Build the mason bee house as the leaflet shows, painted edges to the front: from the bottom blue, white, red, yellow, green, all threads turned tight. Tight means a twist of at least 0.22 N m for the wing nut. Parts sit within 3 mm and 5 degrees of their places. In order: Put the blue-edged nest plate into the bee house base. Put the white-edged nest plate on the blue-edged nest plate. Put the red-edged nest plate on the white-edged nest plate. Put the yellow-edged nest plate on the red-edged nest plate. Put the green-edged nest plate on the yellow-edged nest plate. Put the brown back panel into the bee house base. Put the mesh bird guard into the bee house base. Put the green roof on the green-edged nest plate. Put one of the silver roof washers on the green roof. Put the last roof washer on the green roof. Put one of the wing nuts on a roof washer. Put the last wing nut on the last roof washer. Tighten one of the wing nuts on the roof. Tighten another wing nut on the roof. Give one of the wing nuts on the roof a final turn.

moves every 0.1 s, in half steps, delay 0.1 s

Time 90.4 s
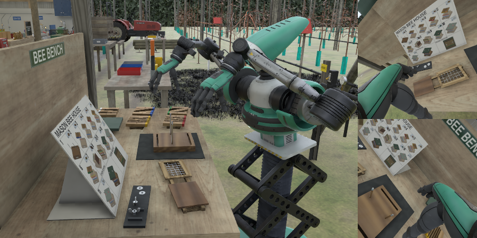C518 R483577606500600500409500458096t515488623i521606624m504606625r487607622l472604602e537540696 L523573510501600500591500542096t515512623i521394624m504394625r487393622l472396602e607561473

hold
Rt500499499i500502499
Rt500492497i500509496m500505498r500503499
Rt498485492i500518489m500512493r500509495l499505497
Rt500480488i500521486m500520487r500516490l499511492
Rt500484487i500515488m500515488r500517488l498518484
Rt499490491i500509491m500510492r500511491l499513487
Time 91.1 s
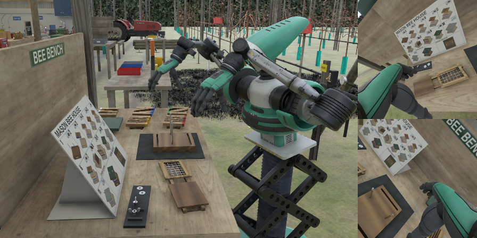C518 R483577606500600500409500458096t514470614i521623613m504622616r487619615l471612597e537540696 L523573510501600500591500542096t515512623i521394624m504394625r487393622l472396602e607561473

Rt500496494m500506494r500507494
Rr500506495l499505495
hold
Rr500502498 B502498495
B506492483
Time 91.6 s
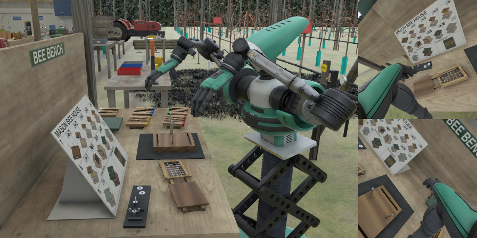C518 R483577606500600500409500458096t515464606i521630607m504630608r487631605l469625584e537540696 L523573510501600500591500542096t515512623i521394624m504394625r487393622l472396602e606561473

L498500502 B512484467
B518477452
B522471440
B524467434
B524467432
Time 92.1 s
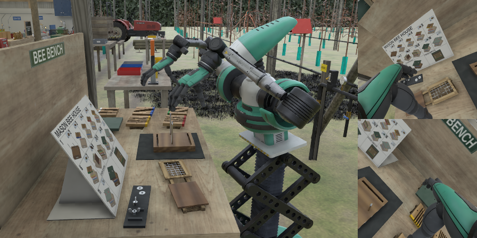C518 R473577634500600500404500473096t515464606i521630607m504630608r487631605l469625583e542540716 L497573532501600500596499527096t515512623i521394624m504394625r487393622l472396602e568561484

B522469435
B520472442
B516478454
B511486468
B505493485
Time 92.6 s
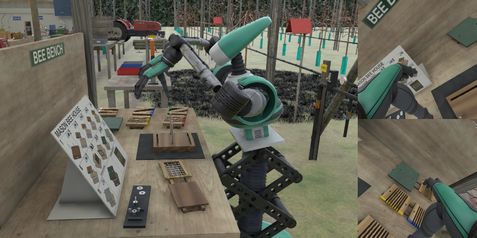C518 R468577672500600500400500494096t515464606i521630607m504630608r487631605l469625583e552540736 L469573568501600499600499506096t515512623i521394624m504394625r487393622l472396602e532561503

hold
hold
hold
hold
hold
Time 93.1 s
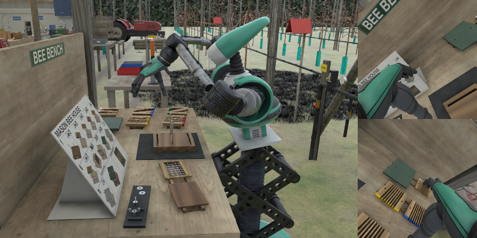C518 R469577673500600500400500495096t515464606i521630607m504630608r487631605l469625583e552540736 L469573569500600500600500504096t515512623i521394624m504394625r487393622l472396602e531561503

hold
hold
hold
hold
R481536527500502500500t500501502i500498502m500499502r500498502l501499502 L481492460500494500500
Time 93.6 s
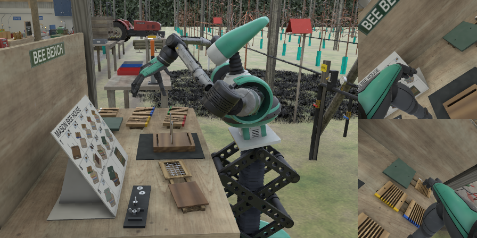C518 R468577674500600500400500495096t515464606i521630607m504630608r487631605l469625583e552540736 L468573569501600500600500504096t515512623i521394624m504394625r487393622l472396602e531561503

R464574551501506502500t500507507i500493506m500493506r500493506l502495507 L461486418500486500500
R456590560499508503500t500512510i500488510m500488510r500489509l503491510 L452484402500482500500
R454586561501508502500t501507506i500498501m500498500r500495504l501496505 L454484401500484500500
R456586560501506502500t500497498i500499501m500499501 L457484403501484502500
R458586559501506502500t500498499i500497502m500497503r500497502l500498502 L457484404499484503500e513500494
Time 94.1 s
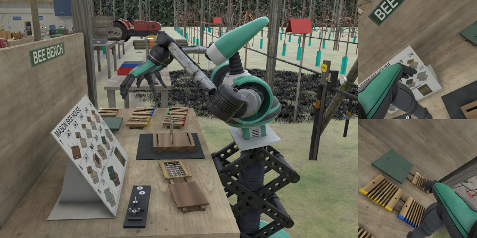C518 R458596687499600500400499501096t515473614i521622613m504623614r487622612l471618591e550552742 L458569548501600500599499517096t515512623i521394624m504394625r487393622l472396602e536564500

R459582557501506502500t499500500i500496503m500496504 L459484410498484501500
R462574552501506502500t500503502i500496503m500496503 L462486420500486500500
R471560541501506502500t500503502m500498501 L469490436500488500500
R480542529t500504502i500499500 L479492454499492503500
R488522516501502502500t501512506i500494503m500495502 L490494476
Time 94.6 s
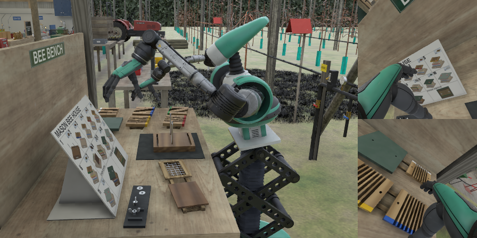C518 R449616701499600500400499506096t515474615i521618616m504619618r487619614l472616593e547558744 L448566526501600501596499529096t515512623i521394624m504394625r487393622l472396602e535563501

Rt500501500i500500501m500499500 L498498492
Rt500504502i500499501m500499501
Rt500496498i500502499m500502499
Rt500497499i500501499
hold
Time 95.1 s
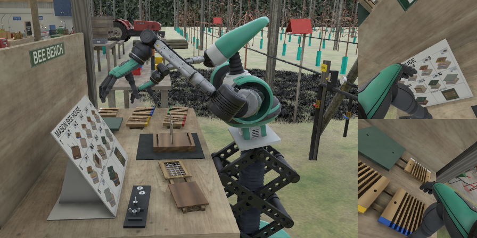C518 R448618702498600500400498506096t515478617i521617617m504617618r487619614l472616593e546558744 L447566524500600500595500530096t515512623i521394624m504394625r487393622l472396602e535564501

hold
R500496500
hold
hold
hold
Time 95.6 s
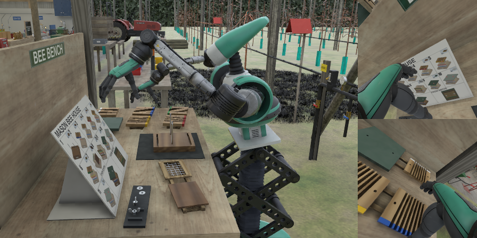C518 R448617702498600500400498506096t515476616i521618617m504618618r487619614l472616593e546558744 L447566525500600500595500530096t515512623i521394624m504394625r487393622l472396602e535564501

R498524501500498500500
R496548501
R496556501500498500500
R498550501500498500500
R500540500
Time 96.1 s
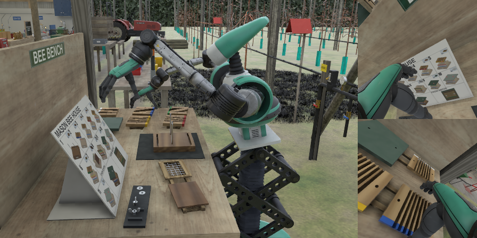C518 R447628702498600500400498504096t515476616i521618617m504618618r487619614l472616593e544559743 L447566525500600500595500530096t515512623i521394624m504394625r487393622l472396602e535564501

R500526500
R500512500
hold
hold
Rt500501501i500498502m500498502r500498502l500497503
Rt500509505i500492505m500492505r500492505l500492506
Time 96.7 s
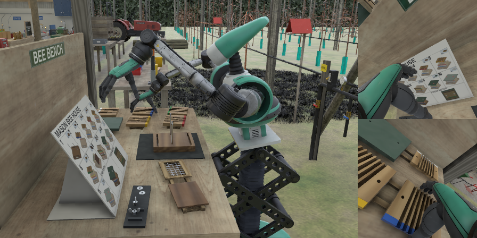C518 R447632702498600500400498504096t515476616i521617617m504618618r487618615l472615594e543559743 L447566525500600500595500530096t515512623i521394624m504394625r487393622l472396602e535564501

Rt500512507i500488507m500488507r500488507l500489508
Ri500487506m500488505r500488505l500490507
Ri500499500m500488503r500489503l501491506
Rt500509503i500497501m500502499r500501500l501498501
Rt499517505i500496502m500503499r500499501
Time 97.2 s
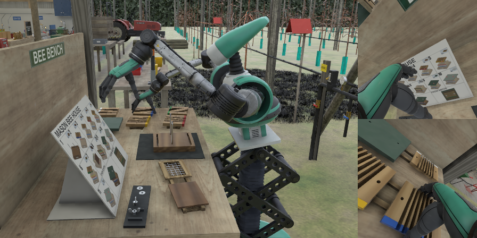C518 R447632702498600500400498504096t516482621i521609622m504606624r487606621l472601604e543559743 L447566524500600500595500530096t515512623i521394624m504394625r487393622l472396602e535564501

Rt499523505i500492502m500501499l500502499
Rt499519504i500490503m500497500r500498501
Ri500489503m500495500r501497501 L500500500
Rm500495501r501496501
hold
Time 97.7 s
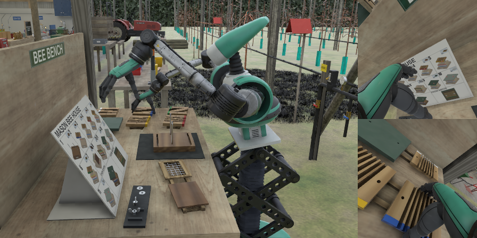C518 R447632702498600500400498504096t515487622i521610622m504609623r488609621l472603603e543559743 L447566524500600500595500530096t515512623i521394624m504394625r487393622l472396602e536564501

Rr500496501
R500498500
R500482500
R500458500
R502430499
R502412499
R502402499
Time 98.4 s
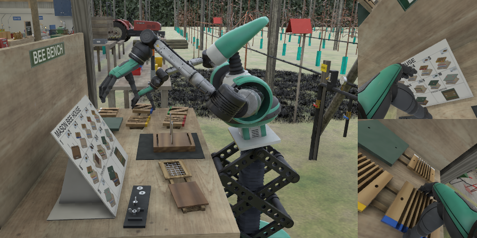C518 R447621702498600500400498504096t515488623i521609622m504608624r488608621l472603603e546558743 L447566525500600500595500530096t515512623i521394624m504394625r487393622l472396602e536564501

R500398500
R500398500
R500398500
R502398499t499514503m501496501
R502398499
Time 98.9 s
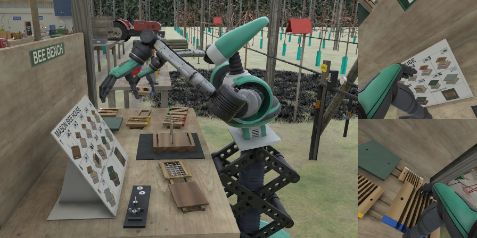C518 R447594702498600500400498505096t515488623i521609622m504608624r488608621l472603603e548549741 L447566525500600500595500530096t515512623i521394624m504394625r487393622l472396602e536564501

R500400500
R500406500500498500500
R501440497
hold
hold
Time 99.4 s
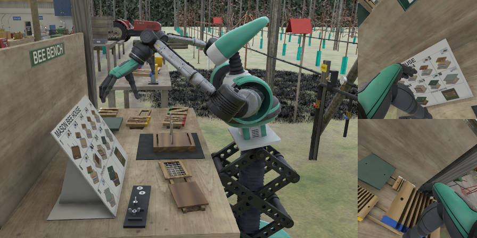C518 R447573702498600500400498504096t515487623i521608622m504608624r488608621l472603603e548542737 L447566524500600500595500530096t515512623i521394624m504394625r487393622l472396602e536564501

hold
hold
R500498500
R501498502
R504500505500502500500
R507502515500504500500
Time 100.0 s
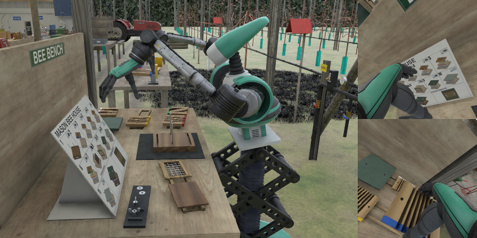C518 R447573702498600500400498504096t515487623i521608622m504608624r488608621l472603603e548542737 L447566524500600500595500530096t515512623i521394624m504394625r487393622l472396602e536564501

R512504525500508500500
R517506533500510500500
R520508538500512500500e523518514
R524514543500514500500e526520515
R526520542500514500500e526528517
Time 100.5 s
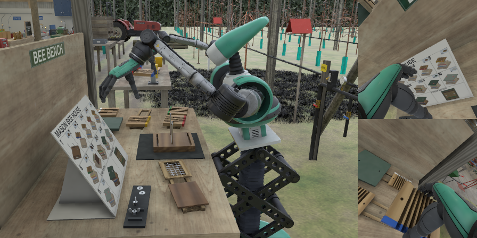C518 R451575710498600500401498513096t515487623i521608622m504608624r488608621l472603603e554548741 L447566525500600500595500530096t515512623i521394624m504394625r487393622l472396602e536563501

R527526538500514500500e523536518
R527534533501514497500e521544519
R526540521501512497500t500513503i499492503m500495501e516548518
R523550505502510499500
R517548486e490572516
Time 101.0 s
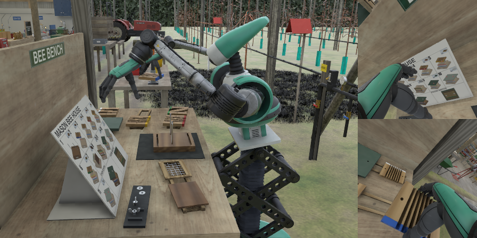C518 R458584719498600500403498525096t515487622i521609623m504608624r488608621l472603603e558561746 L447566525500600500595500530096t515512623i521394624m504394625r487393622l472396602e536563501

R508536479e470586512
R503520484499500498500
R501512485e468562500 Le502500499
R502512472500498500500e470552499
R498518453500494500500e467532496 Le503496501
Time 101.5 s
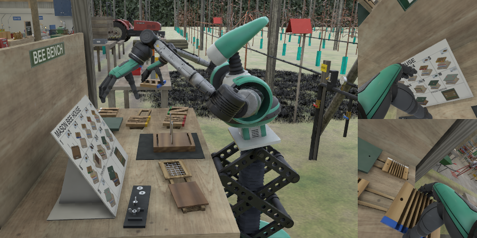C518 R459591713498600500404498526096t515487622i521608623m504608624r488608621l472603603e551578748 L447565525500600500595500530096t515512623i521394624m504394625r487393622l472396602e535564501

R496522440501492497500e460528492
R493508427500490500500e447528485
R493504418500488500500e445522484
R496500415500486500500e441516481
R499490416500486500500e440508477
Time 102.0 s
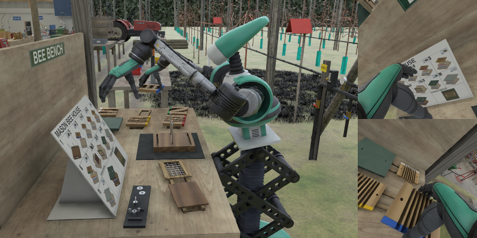C518 R458595695498600500402498518096t515487622i521608623m504608624r488608621l472603603e537585744 L447566524500600500595500530096t515512623i521394624m504394625r487393622l472396602e536563500

R500486420500486500500e444498476
R501484424500486500500e451490478
R505482431500488500500e455488477
R507482441498490501500e461486477
R508484451498492501500e471484482
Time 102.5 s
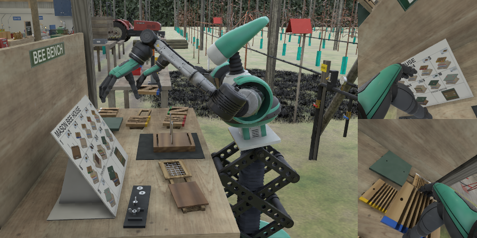C518 R458591675498600500400498506096t515487622i521608623m504608624r488608621l472603603e524582737 L447566524500600500595500530096t515512623i521394624m504394625r487393622l472396602e536563500

R506486460500492500500e477486486
R505488471500494500500e484486490
R503492482
R502494493
hold
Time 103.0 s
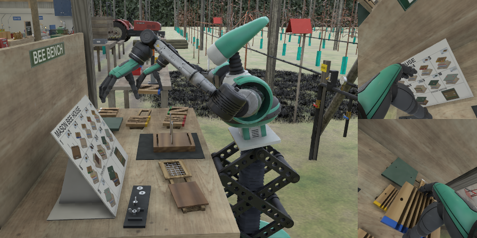C518 R460589667498600500400498501096t515487622i521608623m504608624r488608621l472603603e520580734 L447566524500600500595500530096t515512623i521394624m504394625r487393622l472396602e536563500

hold
Ri500493502
hold
R494496489
R476488451500498500500
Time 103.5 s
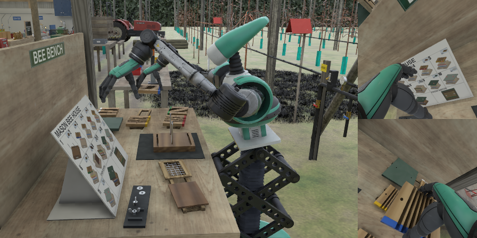C518 R459589666498600500400498501096t515487622i521608623m504608624r488608621l472603603e519580734 L447566525500600500595500530096t515512623i521394624m504394625r487393622l472396602e536563500

R461480410
R465482383500496500500
R482486378e430474411
R510492379501498502500e450456421
R530496383501498502500e465442429
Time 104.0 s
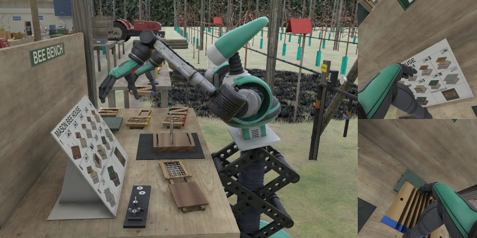C518 R453585637499600500400499498096t515487622i521608623m504608624r488608621l472603603e499574712 L447566524500600500595500530096t515512623i521394624m504394625r487393622l472396602e536563500

R541498384499496503500e473440427
R545504385e476450424
R550506388500496500500e483446421
R560508393e490446417
R574510403e498446421
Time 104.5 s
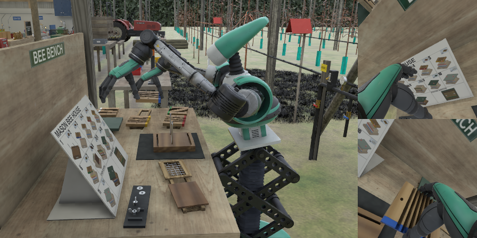C518 R466586606498600500400498495096t515487622i521608623m504608624r488608621l472603603e494559690 L447566524500600500595500530096t515512623i521394624m504394625r487393622l472396602e536563501

R585516412498496501500e507448429
R587518422e518438431
R579520433e519448435
R558524450500498500500e511476448
R538526469
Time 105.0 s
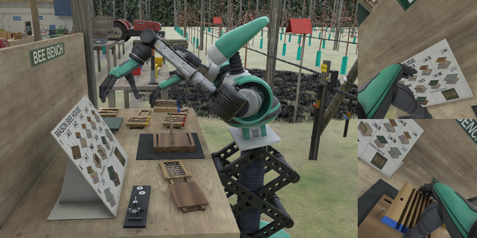C518 R487592586497600500400497493096t515487622i521608623m504608624r488608621l472603603e497546672 L447566524500600500595500530096t515512623i521394624m504394625r487393622l472396602e536563500

R519518486
hold
hold
hold
Rt499513503i501494502r499497501 E503501
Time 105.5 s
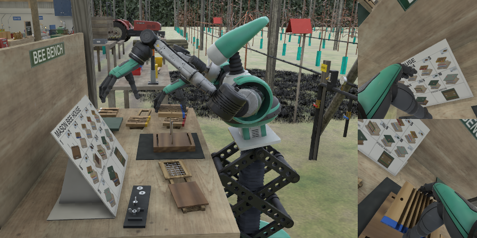C518 R489594584498600500400498493096t515487622i521608623m504608624r488608621l472603603e497547670 L447566524500600500595500530096t515512623i521394624m504394625r487393622l472396602e536563500

E521505
E551513
E585522
E610529
E619531
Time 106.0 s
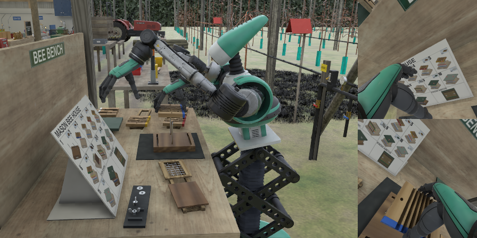C518 R489594584498600500400498493096t515487622i522608623m504608624r487608621l472603603e497547670 L447566524500600500595500530096t515512623i521394624m504394625r487393622l472396602e536563500

E608528
E580521
hold
hold
hold
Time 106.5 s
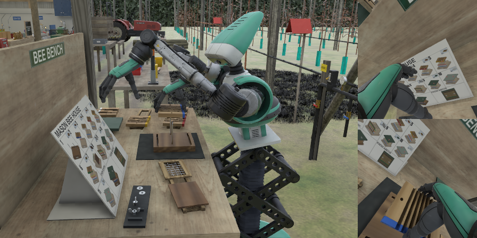C518 R489594584498600500400498493096t515487622i522608623m504608624r487608621l472603603e497547670 L447566524500600500595500530096t515512623i521394624m504394625r487393622l472396602e536563500

hold
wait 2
Rt500513503i499494502r501496501
R502502501
R501512503497500497500
R501520503496498494500
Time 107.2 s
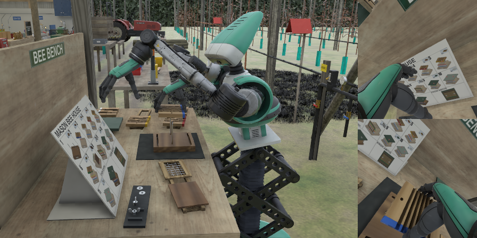C518 R489596584499600499400499493096t515487622i521608623m504608624r488607621l472603603e497547670 L447566524500600500595500530096t515512623i521394624m504394625r487393622l472396602e536563500

R501518503498498495500
R501512503500500496500
R502506501499500497500
hold
hold
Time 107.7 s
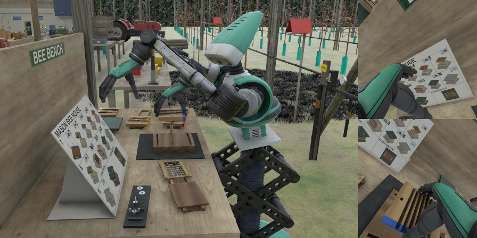C518 R490599585502600498400502492096t515487622i521608623m504608624r488607621l472603603e495550672 L447566524500600500595500530096t515512623i521394624m504394625r487393622l472396602e536563500

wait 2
R500504500
R500508500502498501500
R502510501
R502508501
R500508500
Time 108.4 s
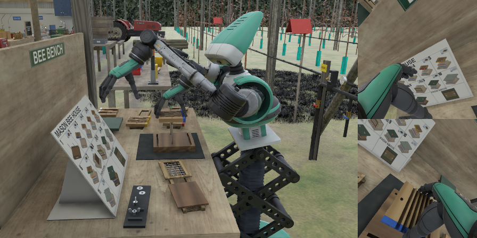C518 R490601585502600498400502491096t515487622i521608623m504608624r488607621l472603603e495550671 L447566524500600500595500530096t515512623i521394624m504394625r487393622l472396602e536563500

R500508500
hold
hold
hold
R501500503
R501502503499502502500
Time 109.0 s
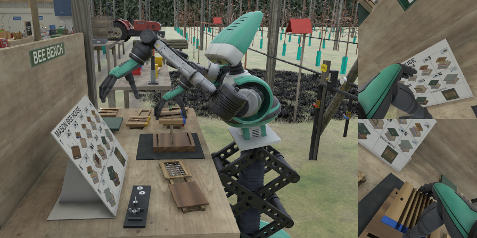C518 R490602585502600498400502491096t515487622i521608623m504608624r488607621l472603603e495551671 L447566524500600500595500530096t515512623i521394624m504394625r487393622l472396602e536563500

R499506502
R500508500
R502508501
R502508501
R500506500
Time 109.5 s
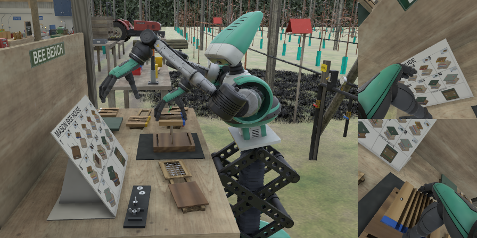C518 R490604585501600498400501492096t515487622i521608623m504608624r488607621l472603603e495552671 L447566524500600500595500530096t515512623i521394624m504394625r487393622l472396602e536563500

Rt498513503i500494502m500495501r499497501
hold
hold
R502516501
R502534501
R500542500e495512496
